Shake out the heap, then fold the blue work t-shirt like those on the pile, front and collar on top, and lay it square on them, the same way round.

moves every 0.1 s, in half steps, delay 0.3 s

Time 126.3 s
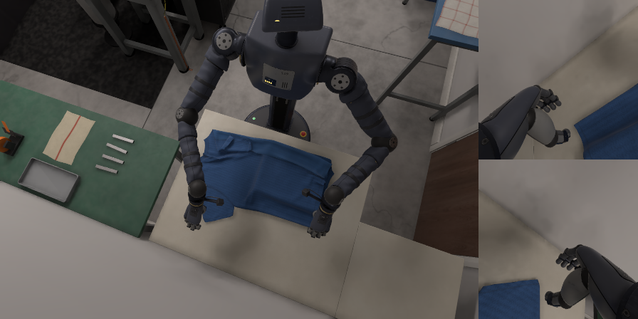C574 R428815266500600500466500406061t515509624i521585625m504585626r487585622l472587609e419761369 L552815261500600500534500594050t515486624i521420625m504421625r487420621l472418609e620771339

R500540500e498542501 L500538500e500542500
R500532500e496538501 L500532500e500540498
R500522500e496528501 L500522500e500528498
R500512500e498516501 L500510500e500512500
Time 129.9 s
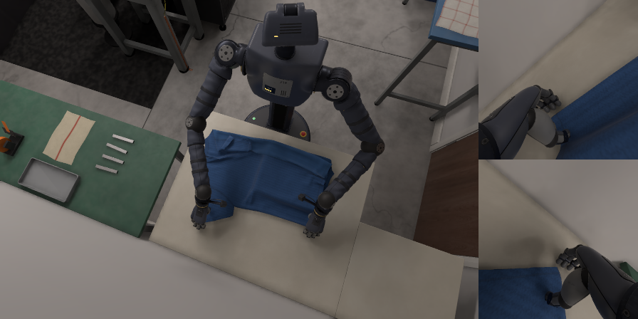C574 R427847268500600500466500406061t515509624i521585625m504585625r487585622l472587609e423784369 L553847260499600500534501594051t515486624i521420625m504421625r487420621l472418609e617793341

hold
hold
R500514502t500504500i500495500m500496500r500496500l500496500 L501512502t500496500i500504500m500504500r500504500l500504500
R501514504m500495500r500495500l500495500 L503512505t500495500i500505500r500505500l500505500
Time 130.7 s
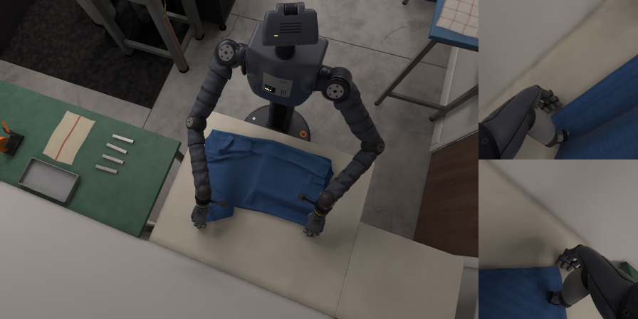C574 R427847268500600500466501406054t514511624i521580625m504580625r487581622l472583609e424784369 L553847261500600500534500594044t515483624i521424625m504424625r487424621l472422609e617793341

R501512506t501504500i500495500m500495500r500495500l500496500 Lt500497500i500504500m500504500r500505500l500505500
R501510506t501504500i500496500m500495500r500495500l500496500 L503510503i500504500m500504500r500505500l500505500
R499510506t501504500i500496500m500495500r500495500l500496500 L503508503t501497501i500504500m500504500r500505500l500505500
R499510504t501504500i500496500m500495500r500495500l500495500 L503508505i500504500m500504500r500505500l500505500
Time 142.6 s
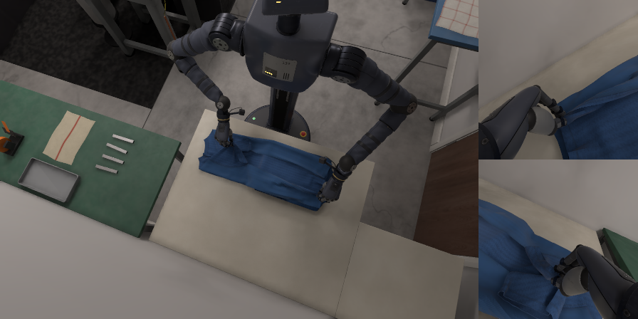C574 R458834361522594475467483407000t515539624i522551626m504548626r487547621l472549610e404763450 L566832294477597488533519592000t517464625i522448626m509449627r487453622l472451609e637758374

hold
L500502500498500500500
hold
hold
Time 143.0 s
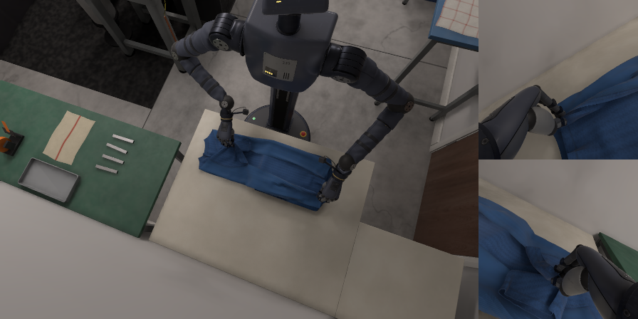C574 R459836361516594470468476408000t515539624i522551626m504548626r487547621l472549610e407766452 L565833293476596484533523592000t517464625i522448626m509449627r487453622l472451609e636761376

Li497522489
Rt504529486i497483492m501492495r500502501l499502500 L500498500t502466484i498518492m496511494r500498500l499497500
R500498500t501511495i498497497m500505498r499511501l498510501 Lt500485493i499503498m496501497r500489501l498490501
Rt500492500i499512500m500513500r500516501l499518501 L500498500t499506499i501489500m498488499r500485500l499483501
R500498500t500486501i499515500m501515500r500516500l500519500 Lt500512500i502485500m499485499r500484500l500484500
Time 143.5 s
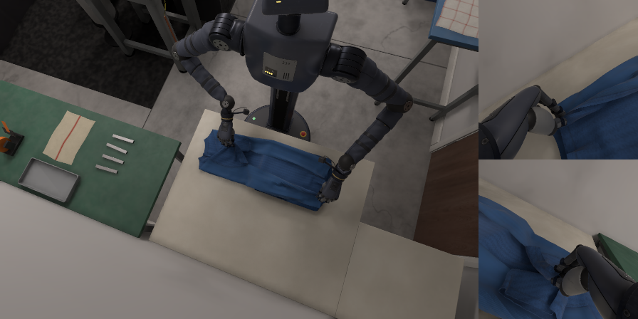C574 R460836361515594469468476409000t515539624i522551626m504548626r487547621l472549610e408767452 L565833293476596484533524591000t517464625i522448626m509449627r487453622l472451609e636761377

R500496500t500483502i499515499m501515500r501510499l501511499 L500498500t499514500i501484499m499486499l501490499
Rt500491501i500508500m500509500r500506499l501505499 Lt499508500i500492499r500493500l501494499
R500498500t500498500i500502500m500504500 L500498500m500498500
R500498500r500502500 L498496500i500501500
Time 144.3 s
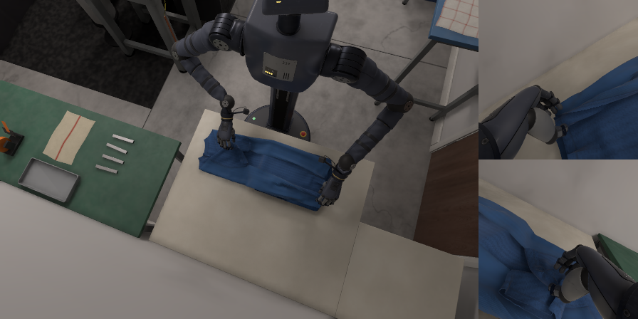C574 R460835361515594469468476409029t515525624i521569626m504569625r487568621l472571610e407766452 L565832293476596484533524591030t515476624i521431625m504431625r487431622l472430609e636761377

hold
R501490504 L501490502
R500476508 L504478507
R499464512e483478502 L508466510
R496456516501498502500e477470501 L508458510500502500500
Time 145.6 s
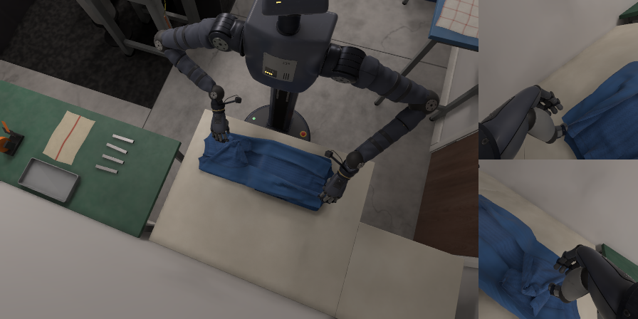C574 R455816366517596480487482402028t515525624i521569626m504569625r487569621l472571609e394748451 L565813295481598491548517586028t515474624i521432625m504432625r487431622l472429609e645740366

R477478509506482501500 L486472505503514495500
R482486506504488501500 L491480504503510497500
R491492502 L495490503
R498498501502498500500
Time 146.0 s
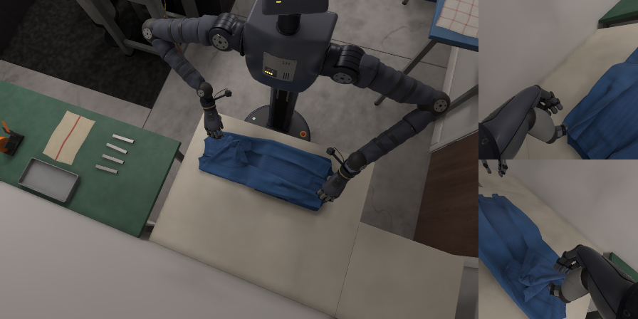C574 R449809370518598490505489401028t515525624i521569626m504569625r487569621l472571609e388731451 L563804297487599498561510579028t515474624i521432625m504432625r487431622l472429609e646728358

hold
hold
hold
B495500493
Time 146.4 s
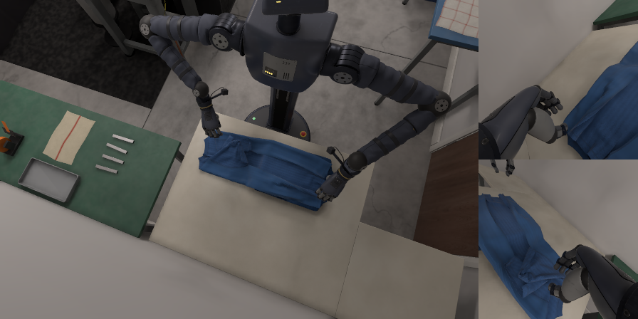C574 R447807371518598493510491401028t515525624i521569626m504569625r487569621l472571609e387726452 L562802297488599499564508577028t515474624i521432625m504432625r487431622l472429609e645727357

B485500477
L500498502 B474501460
B468501450
L500494510 B469501453
B477501465
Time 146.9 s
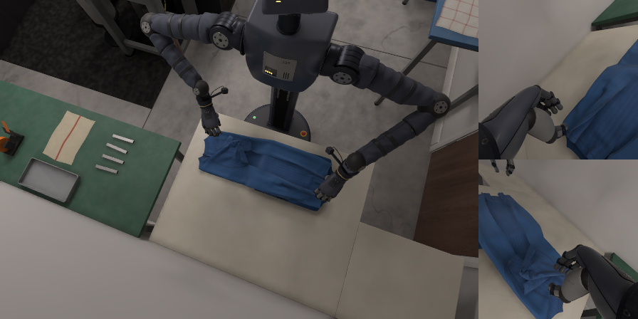C574 R446808374518598493507492401028t515525624i521569626m504569625r487569621l472571609e389727458 L559803298488599500566508575028t515474624i521432625m504432625r487431622l472429609e645727357

B489500483
L501508488
hold
hold
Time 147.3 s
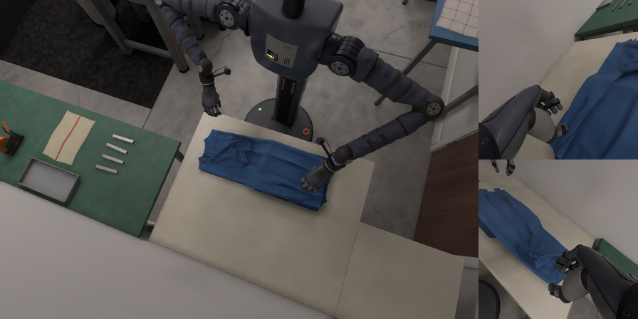C574 R446807399516598489493490401028t515525624i521569626m504569625r487569621l472571609e400726488 L546801308488599500575509565028t515474624i521432625m504432625r487431622l472429609e639727352

hold
hold
hold
hold
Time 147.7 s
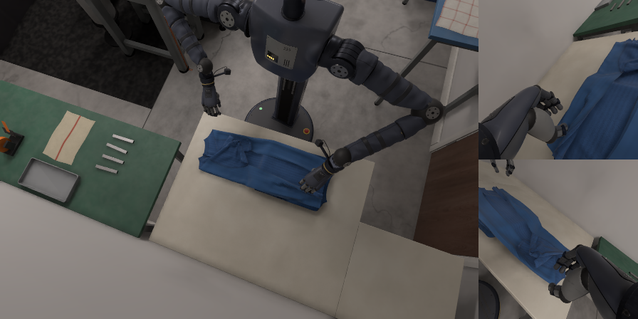C574 R445808398517598490493491401028t515525624i521569626m504569625r487569621l472571609e400727489 L546803306488599502576508565028t515474624i521432625m504432625r487431622l472429609e639727352

hold
hold
R498498500500496500500t500497500i500503500m500503500r500504500l500504500 L485494503500504500500t500504500i500496500m500496500r500496500l500496500
R495496497501490502500t500495500i500505500m500505500r500505500l500505500 L469492501499508498500t500505500i500495500m500495500r500495500l500495500
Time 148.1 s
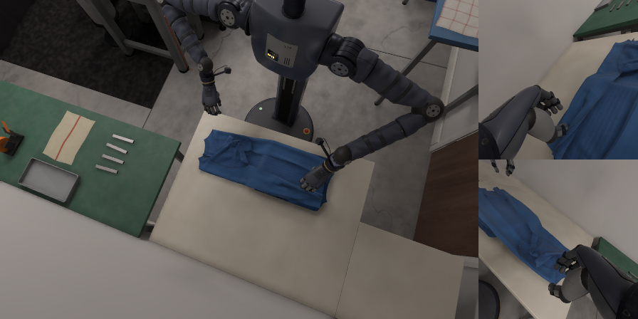C574 R446807399516598490493491401028t515525624i521569626m504569625r487569621l472571609e400727489 L546802307488599501575508565028t515474624i521432625m504432625r487431622l472429609e639727353

R490496489501484504500i500504500 L451490497499510496500
R487494485501478504500 L435488495499514496500
R485494484503474505500 L422486498499518496500
R485494484503474505500 L416484501499520496500
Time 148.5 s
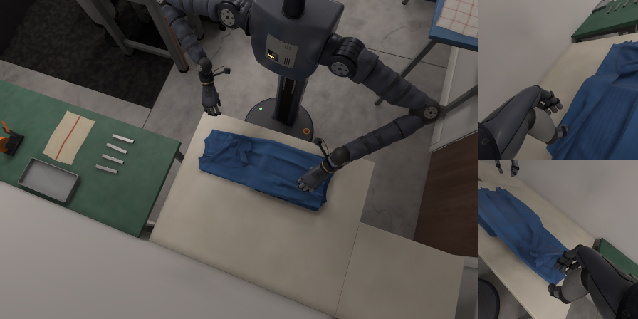C574 R445807398516598491496492400034t515523624i521571626m504571625r487572621l472574610e400726488 L543801307488599501577508563034t515478624i521428625m504429625r487428622l472426609e638731352

R487492485501474504500 L415484503497520497500
R487492487501472506500 L417486503497520495500
R487494487503472507500 L417488505499520496500
R489496487503472505500 L417490505499520496500
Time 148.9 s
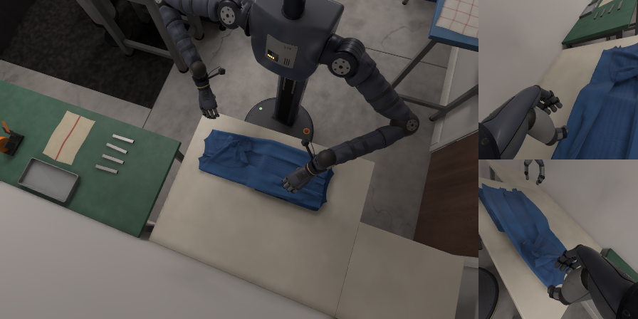C574 R442806395514599495515493401038t515520624i521573626m504574625r487574621l472576609e399726486 L527798307492600502585506552038t515479624i521427625m504427625r487426622l472425609e626747347

R491494488501472504500 L418492507497518495500
R491494488501474506500 L420492510497518497500
R492496490503474507500 L419494514499520498500
R492496490503472505500 L420496516499520496500
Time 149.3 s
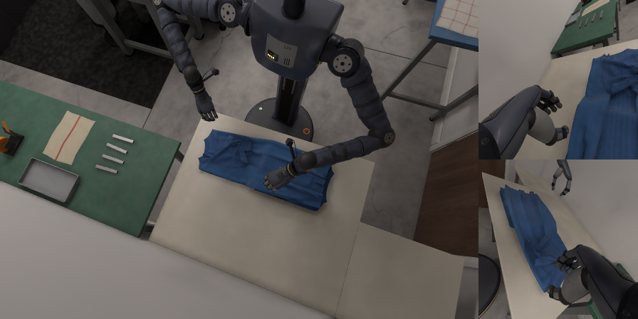C574 R439804392510600499535496406038t515520624i521573626m504574625r487574621l472576609e398727483 L508796308496600502592503538038t515479624i521427625m504427625r487426622l472425609e609757339

R492496490500474502500 L420498518499518498500
R494498490498476501500 L422498519499516498500
R494498490496478499500 L422500519500514500500
R494498490496480499500 L421500521500512500500
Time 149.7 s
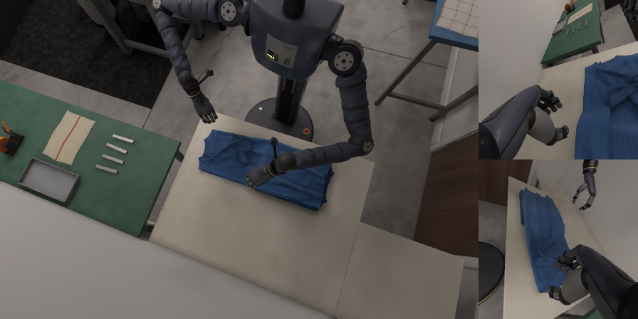C574 R437803390506600502554499416038t515520624i521573626m504574625r487574621l472576609e397729479 L491795311500600500597500524038t515479624i521427625m504427625r487426622l472425609e591761333

R494498492496480499500 L423502523500512500500
R494498492497480497500 L423504523498514500500
R494498492497480497500 L423506523498514500500
R494498492496478499500 L421504522500512500500
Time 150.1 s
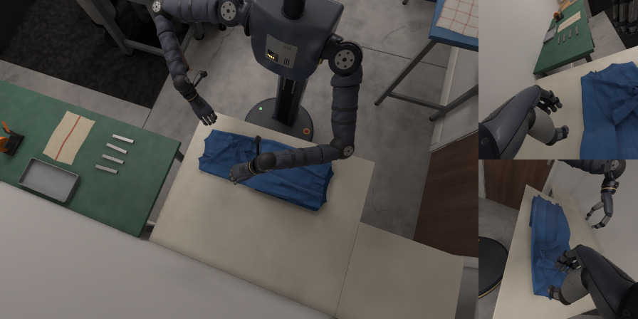C574 R436803387505600501567497426038t515520624i521573626m504574625r487574621l472576609e396731476 L473795315501600500599499513038t515479624i521427625m504427625r487426622l472425609e573762331

R494498492496478499500 L422506527500512500500
R496498493497480497500 L422508527500514500500
R495498495497480497500 L421510529500514500500
R495498495497480497500 L421508531500514500500
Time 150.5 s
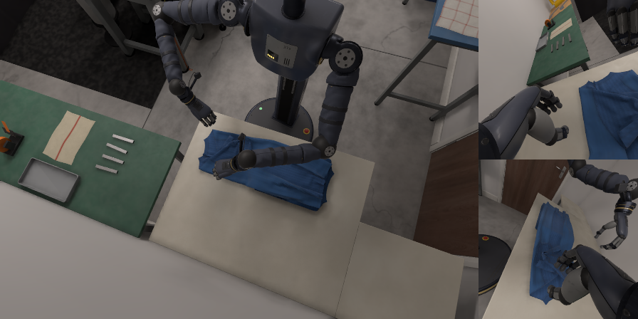C574 R434803386507600499578494438038t515520624i521573626m504574625r487574621l472576609e396733473 L456796320502600500600498502038t515479624i521427625m504427625r487426622l472425609e556761332

R495500495497480497500 L423510531498514500500
R495500495496480499500 L424514534498512500500e425468523
R497498495496480499500 L428514534500512500500e429456520
R499498498496482499500 L437512530500512500500e435452522
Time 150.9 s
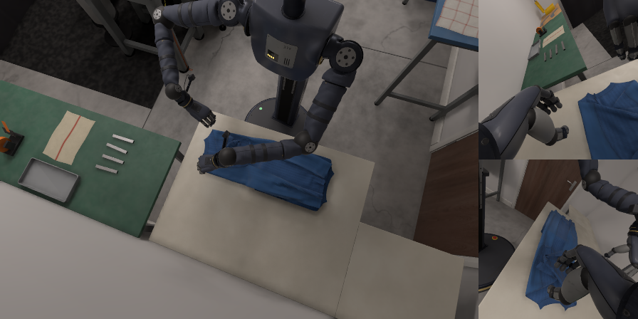C574 R433802384509600497587491452038t515520624i521573626m504574625r487574621l472576609e396735469 L438798326503600500600497492038t515479624i521427625m504427625r487426622l472425609e538758336

R500500498499486498500 L451510523500508502500e447462523
R500500498499490498500 L467506517500506502500e463474518
R500500500 L484502508
R500500500
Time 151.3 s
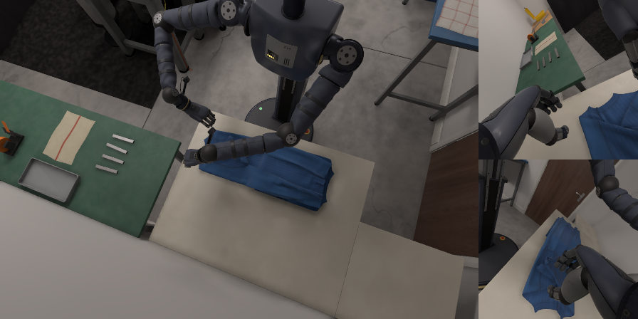C574 R432802383511599496593488466038t515520624i521573626m504574625r487574621l472576609e396737466 L422801333504600499598496482038t515479624i521427625m504427625r487426622l472425609e521749342

hold
hold
hold
hold
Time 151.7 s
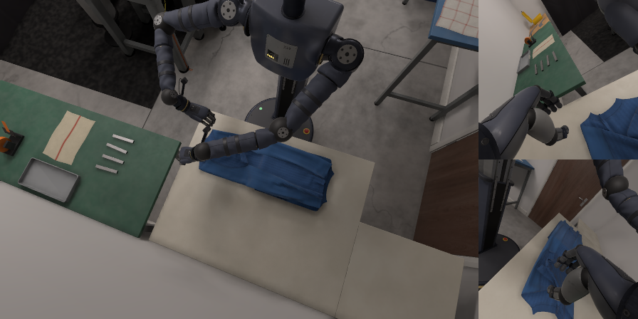C574 R432802383512599495595487470038t515520624i521573626m504574625r487574621l472576609e396738465 L417802335503600499598497479038t515479624i521427625m504427625r487426622l472425609e516745344

R500502500 L500504500
R502512500e499506498 L500514500e500512500
R502528500e499522498 L500526500e500528498
R500540500e500538500 L500540498e500540500
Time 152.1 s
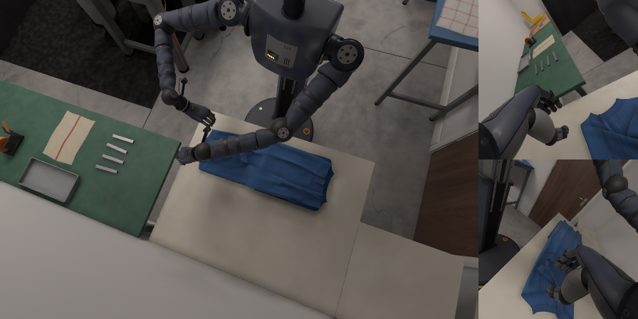C574 R432802383512599496594487470038t515520624i521573626m504574625r487574621l472576609e396738465 L418802335503600499598497479038t515479624i521427625m504427625r487426622l472425609e516745344

R498550500e500544498 L500550498e499544504
R500550500e500544498 L500550500e499542504
R500542500e500542500 L500542502e500540502
R502538500e500540500 L500536502e500538500
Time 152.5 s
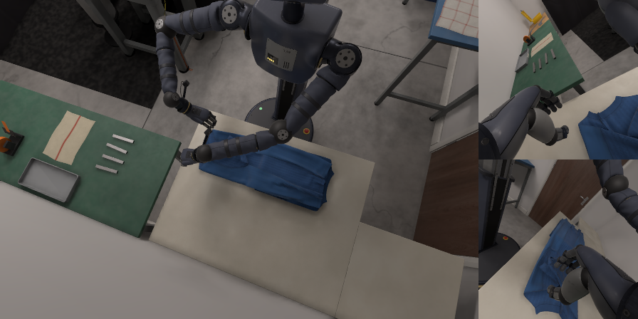C574 R432809383512599496594487470038t515520624i521573626m504574625r487574621l472576609e396743464 L418809335503600499598497479038t515479624i521427625m504427625r487426622l472425609e516751344

R502538500e500538500 L502536500e500540500
R500536500e500538500 L500538500e500538500
R500538500e500540500 L500540500e500538500
R500538500e500538500 L500536500e500538498
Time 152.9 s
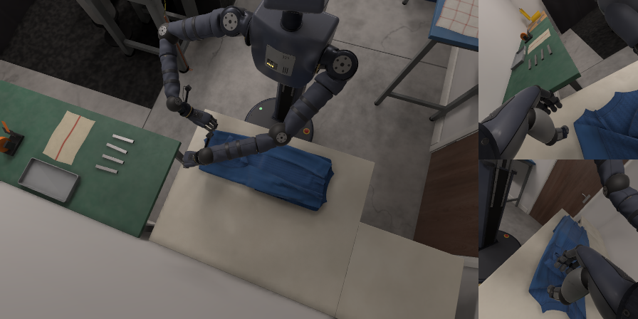C574 R432819383512599496594487470038t515520624i521573626m504574625r487574621l472576609e396752464 L418819335503600499598497479038t515479624i521427625m504427625r487426622l472425609e516760345

R502536500e500538500 L502536500e500540498
R500536500e500538500 L502538500e500540500
R500532500e500536500 L500534500e500536498
R500520500e498528501 L500520500e501528494
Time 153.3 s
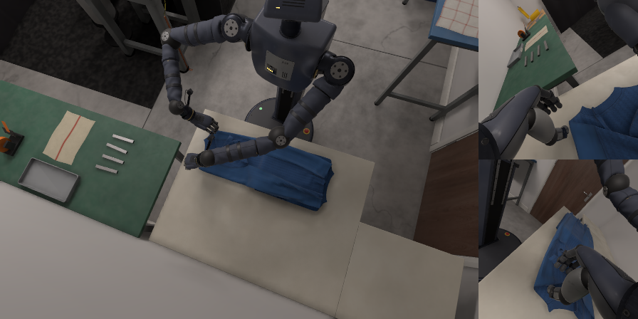C574 R432828383512599496594487470038t515520624i521573626m504574625r487574621l472576609e396761464 L418827335503600499598497479038t515479624i521427625m504427625r487426622l472425609e516768345

hold
hold
hold
hold
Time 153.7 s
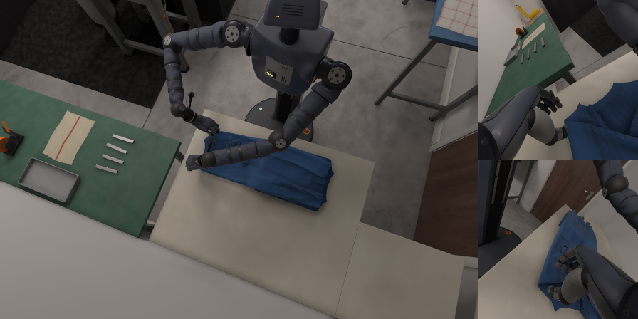C574 R432833383512599496594487470038t515520624i521573626m504574625r487574621l472576609e396768464 L418833335503600499598497479038t515479624i521427625m504427625r487426622l472425609e516776344

hold
R500506498 L498506500
R500510498 L498510500
R499514498 L499514498e495494503
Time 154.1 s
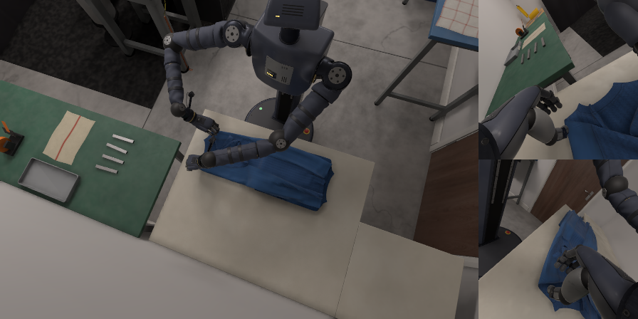C574 R432833383512599496594487470038t515520624i521573626m504574625r487574621l472576609e395768464 L418833335503600499598497479038t515479624i521427625m504427625r487426622l472425609e516776344

R497518497 L499518498e493494503
R497520497 L499520498e492498506
R499522498 L498522500e492500508
R498524500 L500524500e492500508
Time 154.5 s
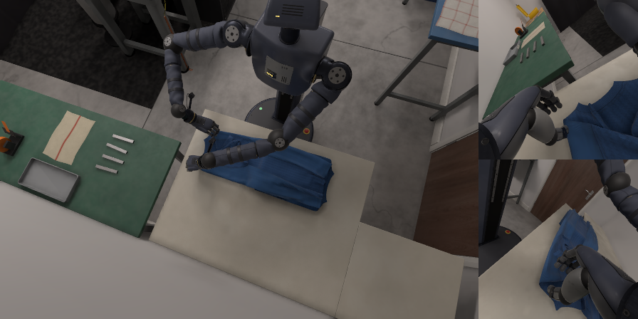C574 R432836383512599496594487470038t515520624i521573626m504574625r487574621l472576609e396769464 L417836335503600499598497479038t515479624i521427625m504427625r487426622l472425609e515776345

R500524500 L500522500e491502510
R500522498 L500524500e491502510
R500520498 L500524500e491502512
R500518500 L500522498e491502512
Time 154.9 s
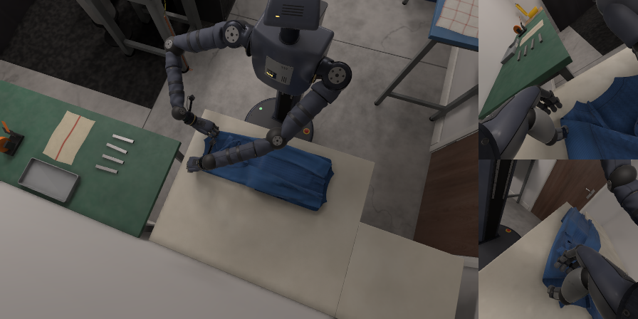C574 R431841382512599496594487470038t515520624i521573626m504574625r487574621l472576609e396772463 L417841334503600499598497479038t515479624i521427625m504427625r487426622l472425609e514776346

R500518502 L502518500e492502508
R501514502 L500514502
R500508500 L500510500
R500508500
